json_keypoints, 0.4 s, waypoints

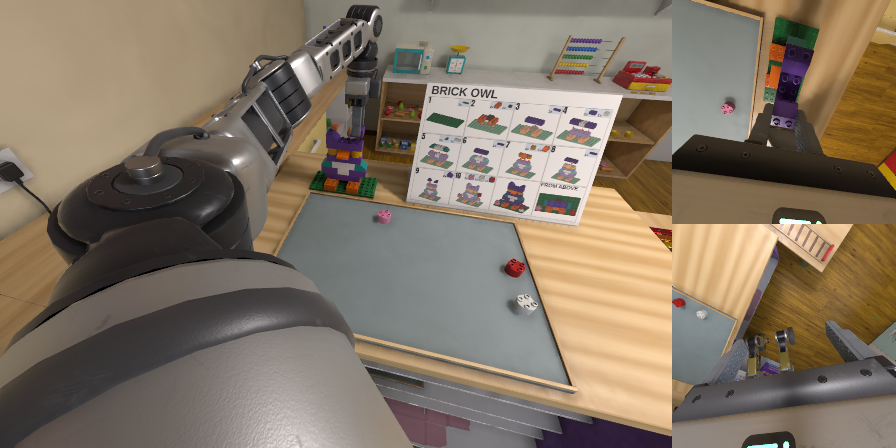R 495 -220 339, 0 0 -100, 0 -100 0, 110. L 455 612 179, 0 0 -100, 69 72 0, 30. Base. Head 60 43. Camera 81 72 456, 36 63 -68, 87 -50 0
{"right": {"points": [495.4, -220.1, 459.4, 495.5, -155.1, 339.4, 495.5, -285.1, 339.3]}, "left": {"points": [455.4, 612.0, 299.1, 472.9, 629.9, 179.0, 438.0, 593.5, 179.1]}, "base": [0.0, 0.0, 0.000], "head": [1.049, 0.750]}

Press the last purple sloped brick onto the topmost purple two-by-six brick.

{"right": {"points": [495.4, -221.2, 459.7, 495.5, -156.1, 339.8, 495.4, -286.1, 339.7]}, "left": {"points": [456.5, 611.6, 291.4, 463.6, 618.8, 171.4, 449.7, 604.4, 171.4]}, "head": [1.042, 0.749]}
